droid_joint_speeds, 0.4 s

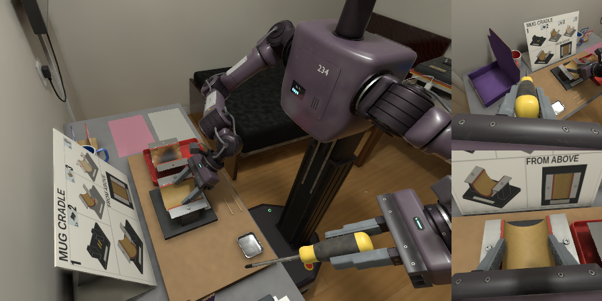R joints 43 21 -64 104 -58 -83 -58, 523 -4 105, 71 -4 -71, -1 -100 4, 72. L joints 120 113 -83 121 -75 25 -102, 414 405 389, 67 -42 -62, -53 -85 0, 29. Torso joints 782. Base. Camera 666 485 735, -37 -64 -67, -90 44 8

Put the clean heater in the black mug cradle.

[0.10, 0.10, -0.15, 0.03, 0.12, 0.14, 0.08, 0.27, 0.00, 0.00, 0.00, 0.00, 0.00, 0.00, 0.00, 1.00, 0.000, 0.000, 0.000, 0.000]
